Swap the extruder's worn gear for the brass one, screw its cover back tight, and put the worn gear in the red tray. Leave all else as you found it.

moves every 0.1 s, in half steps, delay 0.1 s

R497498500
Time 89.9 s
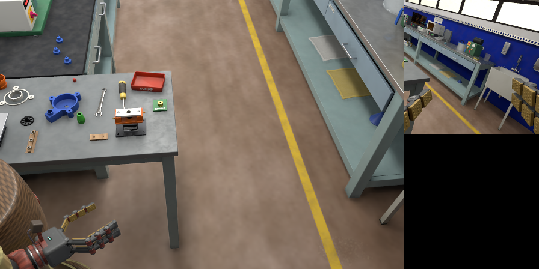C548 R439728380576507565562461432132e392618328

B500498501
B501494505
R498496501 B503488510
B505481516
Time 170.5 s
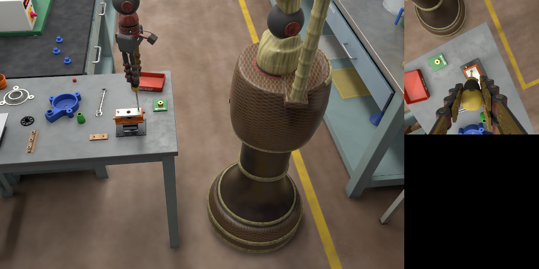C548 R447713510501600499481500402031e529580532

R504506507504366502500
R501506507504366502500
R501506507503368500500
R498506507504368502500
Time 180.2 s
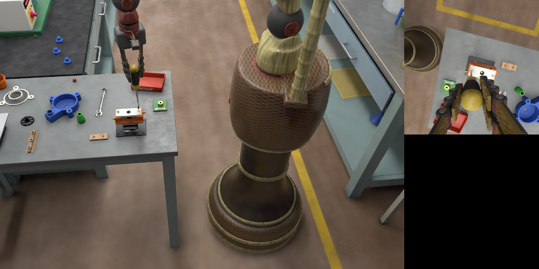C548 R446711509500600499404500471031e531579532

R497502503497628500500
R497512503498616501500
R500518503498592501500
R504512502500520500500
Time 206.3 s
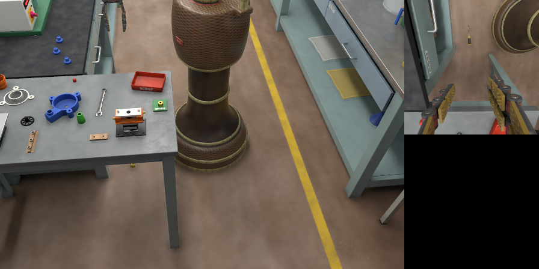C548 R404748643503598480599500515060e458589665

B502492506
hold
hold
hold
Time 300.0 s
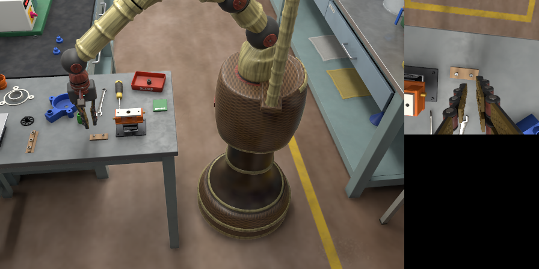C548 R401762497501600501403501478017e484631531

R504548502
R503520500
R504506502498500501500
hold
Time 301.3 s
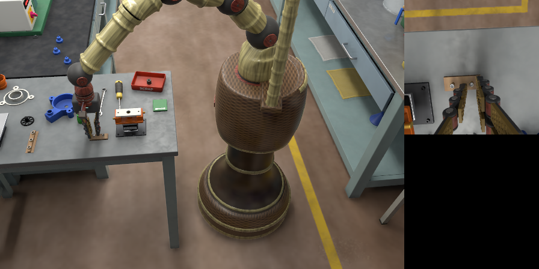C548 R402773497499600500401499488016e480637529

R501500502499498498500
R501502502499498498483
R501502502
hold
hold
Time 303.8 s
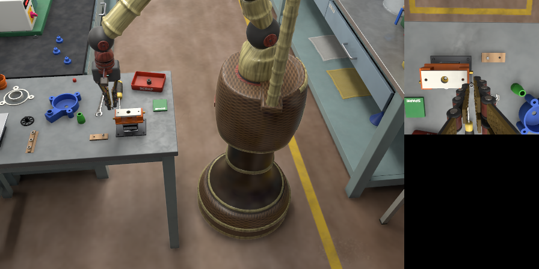C548 R423746509499600500402499482007e502613540

R515516508
R505504503e483502496
hold
hold
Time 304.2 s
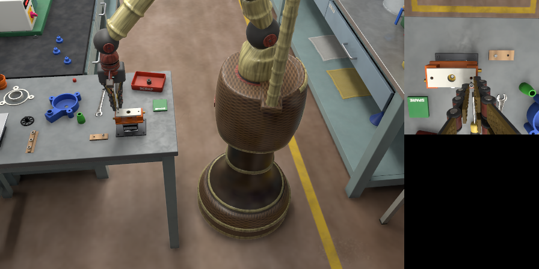C548 R425749511500600500402500482007e503612540

hold
R503498497498500501500
R503500495497498503500
R504502492495498504500
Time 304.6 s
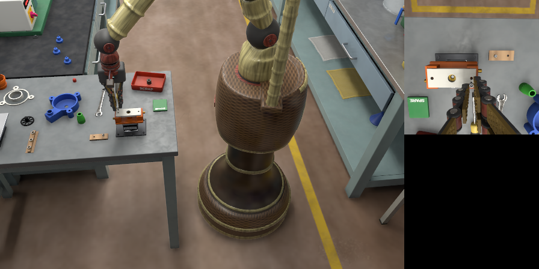C548 R426750511500600500402500482007e503612540

R504500492495500504500
R505500496497500503500
R503498500
hold
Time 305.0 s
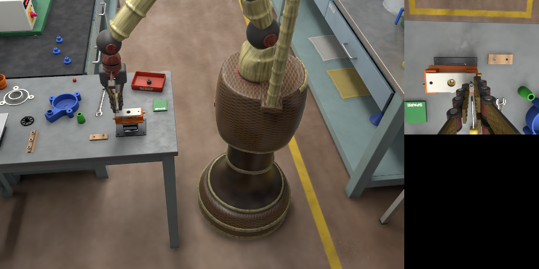C548 R426750509497600498402497482007e504611540

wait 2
R501498502
R501500502
R501502502
R503504503
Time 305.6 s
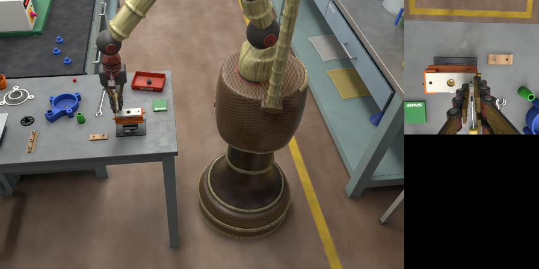C548 R426751509498600498402497482007e503612540

R503504503
hold
hold
hold
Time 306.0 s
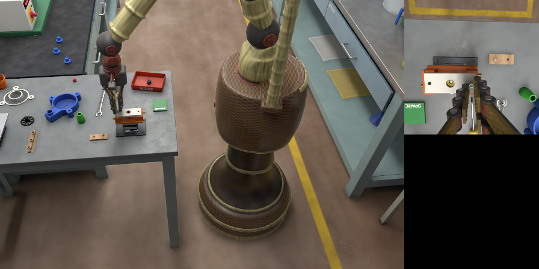C548 R426752509498600498402497482007e503612540

R503498500
R503502500
R501504502
R501504502500504500500
R503500500499524498500
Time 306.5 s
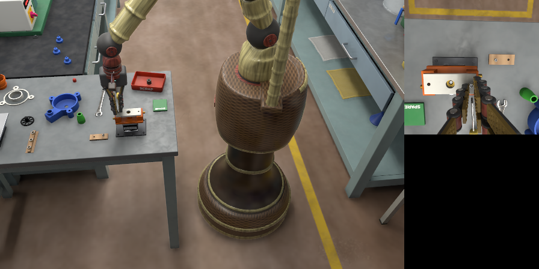C548 R426753509498600498402497482008e502612540

R503498500497548500500
R506498500496574498500
R506498500496590498500
R504496499495586497500
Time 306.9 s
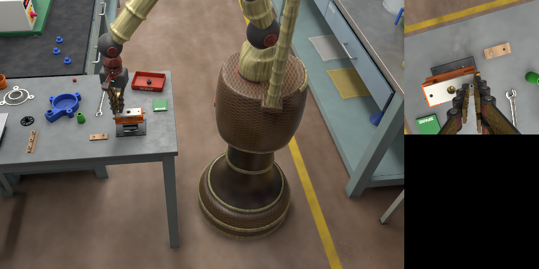C548 R426753509498600498402498519007e502613540

R504496499496570498510
R503494500496542498500
hold
hold
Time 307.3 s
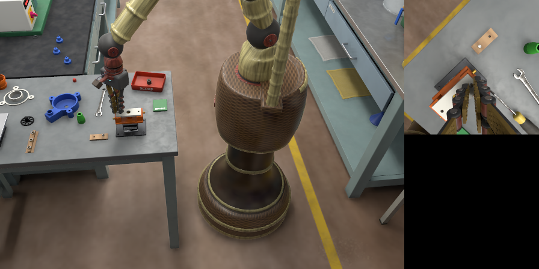C548 R427753509498600498417500556007e503612540

hold
hold
hold
hold
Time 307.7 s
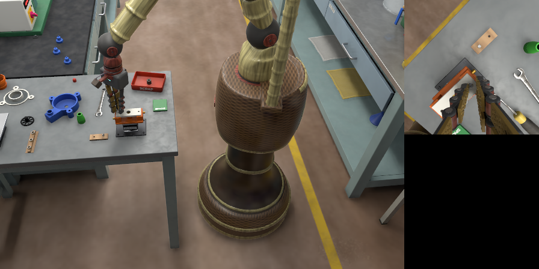C548 R427753509498600497417500556017e503612540

hold
hold
hold
R503486503
R500474500500498500500
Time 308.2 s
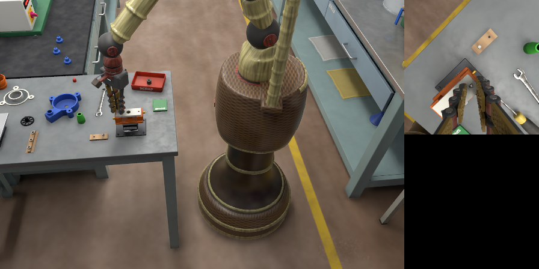C548 R427753509498600497417500556018e503612540

R487460490501486502500
R468460477503468500500
R441476461504448499500
R425502451504434499500
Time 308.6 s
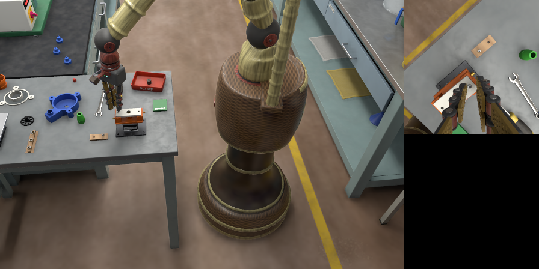C548 R424747507498600497412499548018e503611540

R435544458504432499500
R458576472503440500500
R484596490503450500500
R496592498501460502500
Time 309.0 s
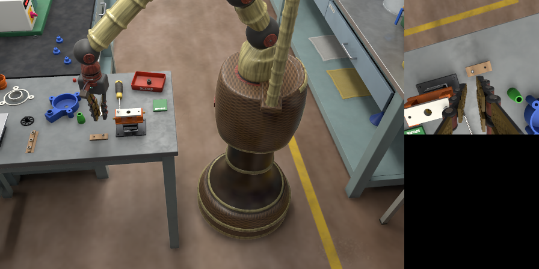C548 R411755498501600500400501506018e491622533

R503574503500476503500
R503550503
R503522503
hold
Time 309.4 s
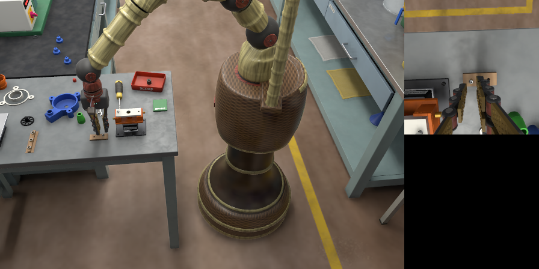C548 R410770498500600500401500487018e485631530

R504496502500500500500
hold
hold
R501502502
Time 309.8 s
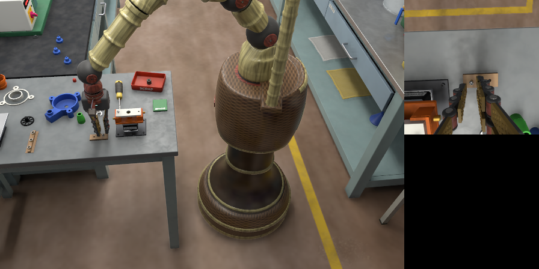C548 R410771498500600500401500487018e485632530

R503506503
R504508502
R504506502
R504504502
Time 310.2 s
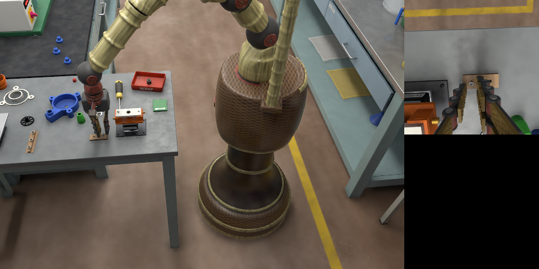C548 R410773498500600500401500487018e484632530

hold
hold
hold
R501496502498498501500
R500498500500498503482
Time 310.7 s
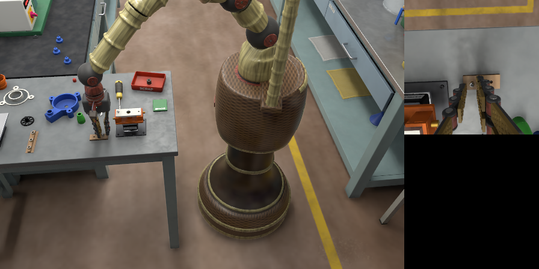C548 R411774498500600500401500487018e484633530

hold
R501498502500500500500
hold
hold
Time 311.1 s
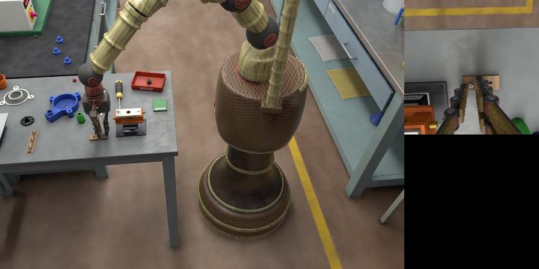C548 R410774498499600500401499486010e484633530

hold
hold
hold
hold
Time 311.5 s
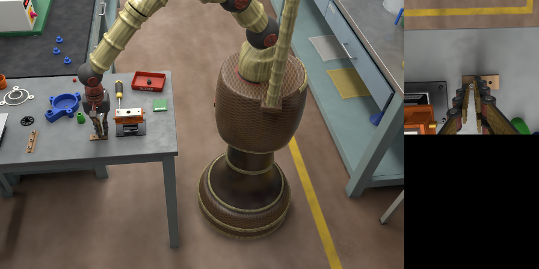C548 R410774498500600500401500486008e484633530

hold
R504482502
R504466502
R503434503
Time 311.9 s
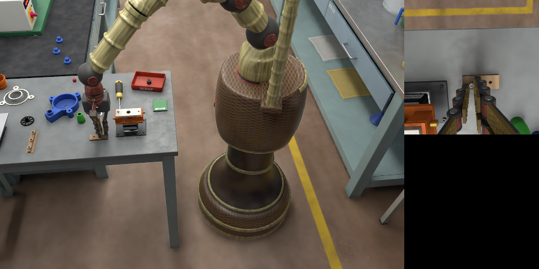C548 R410773498499600500401499486007e484633530

R504412502
R505388503500502500500
R518388509
R546412521500504500500
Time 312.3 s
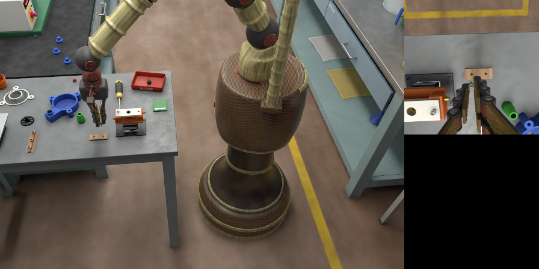C548 R411755498499600500401499487007e490624532

R579444535502504499500
R604474546500504497500
R611490548500504497500
R611502548500504497500
